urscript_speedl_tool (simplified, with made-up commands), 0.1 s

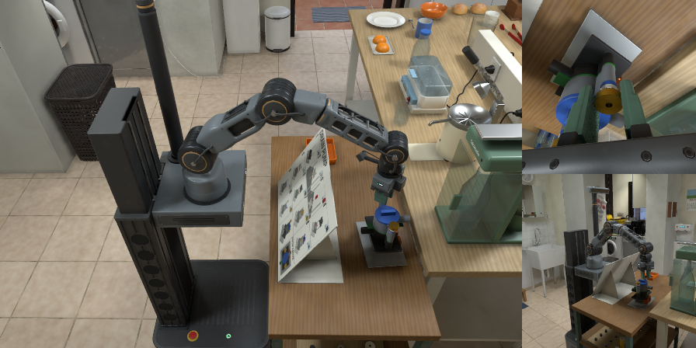R 333 919 860, 1 100 0, 64 -1 77, 26. Base. Camera 1964, -3 69 73, 100 4 0

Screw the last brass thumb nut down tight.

speedl(in_tool([0.000, 0.000, 0.000, 0.01, -0.02, 2.17]), a=5)
rq_move(211)
set_base([0.000, 0.000, 0.00])
